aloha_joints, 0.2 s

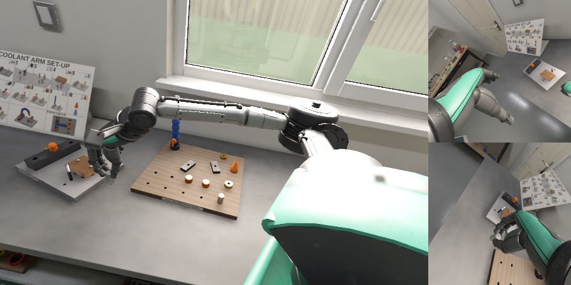R joints 96 73 -86 118 70 -59 34, 523 -235 137, -1 1 -100, 96 29 0, 10, tips 15 34 125, 24 59 125, 6 60 125, -10 43 56, -22 42 51. L joints 121 -4 -49 55 51 -112 45, 556 -38 488, 0 0 -100, -100 0 0, 96, tips 15 12 123, 21 -106 124, 4 -106 125, -13 -107 122, -28 -104 102. Torso joints 201. Base. Head -53 26. Camera 135 -74 489, 45 -72 -53, -79 -60 14
[2.118, -0.062, -0.858, 0.964, 0.882, -1.951, 0.785, 1.00, 0.015, 0.012, 0.123, 0.021, -0.106, 0.124, 0.004, -0.106, 0.125, -0.013, -0.107, 0.122, -0.028, -0.104, 0.102, 1.681, 1.270, -1.503, 2.055, 1.223, -1.024, 0.588, 0.11, 0.015, 0.034, 0.125, 0.024, 0.059, 0.125, 0.006, 0.060, 0.125, -0.010, 0.043, 0.056, -0.022, 0.042, 0.051, 0.201, 0.000, 0.000, 0.000, -0.932, 0.460]

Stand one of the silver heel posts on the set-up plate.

[2.120, -0.062, -0.857, 0.962, 0.883, -1.952, 0.784, 1.00, 0.015, 0.012, 0.123, 0.021, -0.106, 0.124, 0.004, -0.106, 0.125, -0.013, -0.107, 0.122, -0.028, -0.104, 0.102, 1.702, 1.086, -1.519, 1.880, 1.186, -1.036, 0.638, 0.00, 0.016, 0.043, 0.121, 0.023, 0.055, 0.124, 0.006, 0.056, 0.123, -0.011, 0.043, 0.056, -0.022, 0.042, 0.051, 0.201, 0.000, 0.000, 0.000, -0.931, 0.459]
